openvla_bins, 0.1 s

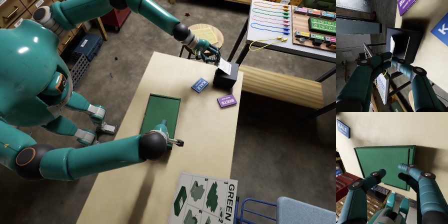R -21 86 646, 8 0 100, -17 98 2, 26, tips 0 -22 145, 12 21 147, -12 21 146. L 250 -273 829, 82 38 43, -54 25 81, 0, tips 0 6 145, 12 -7 146, -12 -7 147. Base. Camera 769, 0 -42 -91

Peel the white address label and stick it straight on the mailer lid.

128 128 128 128 128 128 53 128 128 128 128 128 128 128 128 128 126 123 114 128 128 128 0 128 129 128 128 128 128 128 128 128 128 128 128
